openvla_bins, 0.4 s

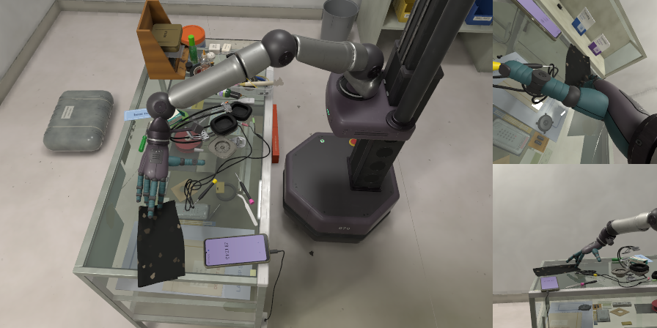R -243 70 1029, -15 67 73, -1 74 -67, 96, tips 123 8 35, 21 109 123, 4 153 102, -13 102 122, -35 111 98. Camera 1631, 0 -58 -81

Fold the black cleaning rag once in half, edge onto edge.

116 106 140 137 133 134 255 128 128 128 128 128 128 128 128 128 128 128 128 128 128 128
